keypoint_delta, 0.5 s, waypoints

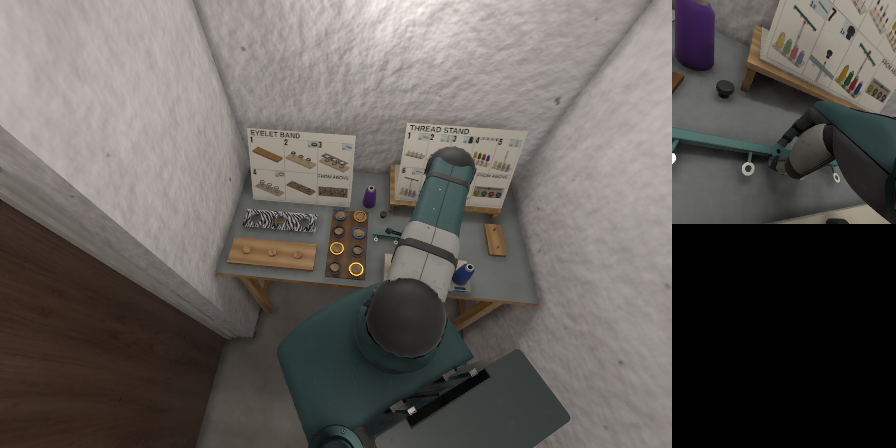R 279 1046 571, -12 99 8, 57 0 82, 8, tips 15 30 124, 15 61 125, 6 44 66. Base. Camera 1073, 0 86 52, 100 0 0

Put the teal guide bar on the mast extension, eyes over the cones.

R510395504506500508497500495t501516495i502484494m500501496 B500500500
